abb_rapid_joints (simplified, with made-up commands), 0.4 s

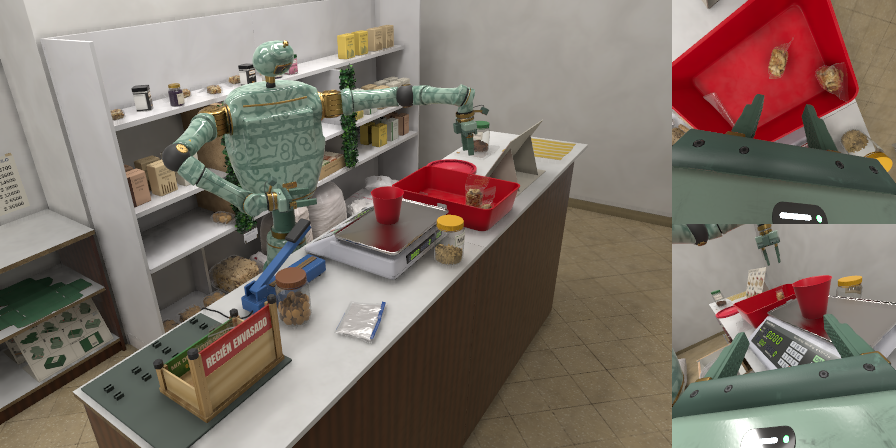R joints 88 38 -128 107 46 42 1, 389 -1 208, 10 99 -4, 100 -10 1, 100. L joints 98 76 -89 65 119 -114 100, 414 650 272, 4 13 -99, 96 -27 1, 52. Torso joints 530. Base. Camera 2032 -537 942, -84 32 -44, 38 92 -5
T_ROB_R: MoveAbsJ [87.6,38.4,-128.3,106.8,46.3,42.1,0.8], v10, fine, tool0;
T_ROB_R: g_MoveTo 99.7;
T_ROB_L: MoveAbsJ [97.8,76.1,-89.3,64.9,119.1,-114.0,100.0], v10, fine, tool0;
T_ROB_L: g_MoveTo 51.8;
Set_torso [530.2];
Set_base [0.0,0.0,0.0];

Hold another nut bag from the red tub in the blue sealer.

T_ROB_R: MoveAbsJ [87.6,38.4,-128.3,106.8,46.2,42.2,0.9], v60, fine, tool0;
Set_base [-11.5,17.4,0.0];
